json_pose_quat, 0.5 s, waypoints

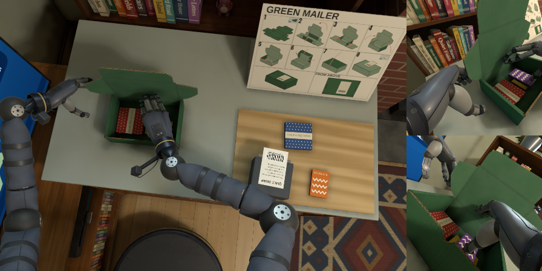R 633 80 233, 51 28 -81, 71 39 58, 96, tips 15 -11 123, 21 102 125, 4 106 125, -11 106 122, -28 104 102. L 649 262 262, -1 -51 -86, -93 32 -18, 70, tips 15 -5 125, 20 -92 125, 4 -88 125, -12 -89 122, -27 -87 110. Base. Camera 351 -127 1214, 24 3 -97, 11 -99 0
{"right": {"position": [0.633, 0.080, 0.233], "rotation": [0.156, 0.485, 0.819, 0.264], "gripper": 0.096, "thumb": [0.015, -0.011, 0.123], "index": [0.021, 0.102, 0.125], "middle": [0.004, 0.106, 0.125], "ring": [-0.011, 0.106, 0.122], "little": [-0.028, 0.104, 0.102]}, "left": {"position": [0.649, 0.262, 0.262], "rotation": [0.151, 0.542, -0.798, 0.215], "gripper": 0.070, "thumb": [0.015, -0.005, 0.125], "index": [0.020, -0.092, 0.125], "middle": [0.004, -0.088, 0.125], "ring": [-0.012, -0.089, 0.122], "little": [-0.027, -0.087, 0.110]}, "base": [0.000, 0.000, 0.000]}

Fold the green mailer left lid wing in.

{"right": {"position": [0.635, 0.080, 0.225], "rotation": [0.159, 0.486, 0.817, 0.266], "thumb": [0.016, -0.016, 0.122], "index": [0.021, 0.106, 0.124], "ring": [-0.014, 0.108, 0.121]}, "left": {"position": [0.621, 0.243, 0.267], "rotation": [0.048, 0.568, -0.788, 0.232], "gripper": 0.067, "index": [0.022, -0.085, 0.125], "middle": [0.004, -0.088, 0.126], "little": [-0.027, -0.090, 0.109]}}
